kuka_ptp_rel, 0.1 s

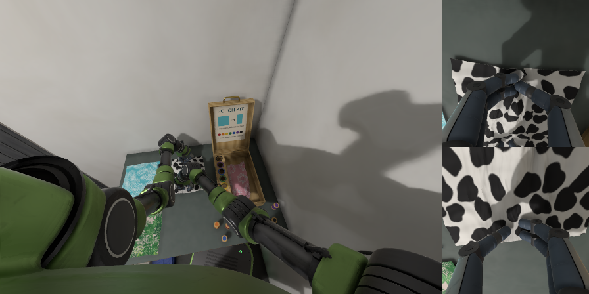R joints -54 34 40 39 -57 107, 383 295 16, 0 -2 -100, 35 -93 2, 12, tips 0 -16 143, 12 14 145, -12 14 145. L joints 24 20 61 39 -85 83, 565 359 14, -1 1 -100, 36 -93 -2, 0, tips 0 8 138, 12 -3 141, -12 -4 141. Torso joints 723. Base. Camera 105 19 918, 56 12 -82, 22 -98 0

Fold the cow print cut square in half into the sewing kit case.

R: GRIP(14.0)
R: SET_index({index_x 0.0, index_y 1.1, index_z 0.0})
L: PTP_REL {A1 0.00, A2 0.03, A3 -0.05, A4 0.00, A5 0.02, A6 -0.01}
L: SET_thumb({thumb_x 0.0, thumb_y 1.8, thumb_z 1.8})
L: SET_index({index_x 0.0, index_y -1.6, index_z 1.5})
L: SET_middle({middle_x 0.0, middle_y -2.2, middle_z 1.8})
